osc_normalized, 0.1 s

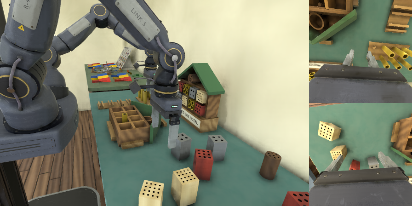R 423 -346 936, 0 0 -100, -1 100 0, 110. L 563 150 915, -1 0 -100, -1 100 0, 40. Base. Camera 223 -758 1201, 36 87 -35, 93 -36 4

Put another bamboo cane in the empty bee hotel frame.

[0.000, 0.000, 0.000, 0.000, 0.000, 0.000, -1.00, 0.106, 0.107, 0.002, 0.003, -0.004, -0.001, 0.27, 0.000, 0.000, 0.000]
